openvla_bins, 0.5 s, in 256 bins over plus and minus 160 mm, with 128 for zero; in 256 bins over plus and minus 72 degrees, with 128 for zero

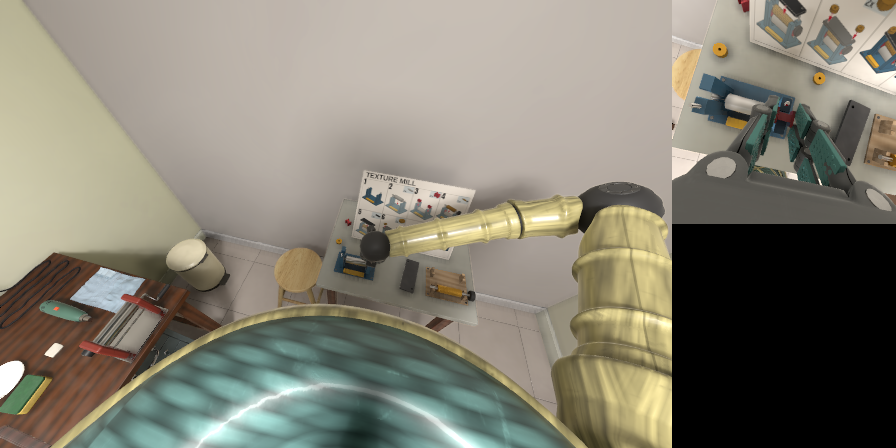R 134 119 844, 11 25 96, 97 19 -16, 24. Camera 863, 0 -62 -78

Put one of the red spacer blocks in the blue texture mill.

129 131 133 129 127 129 44
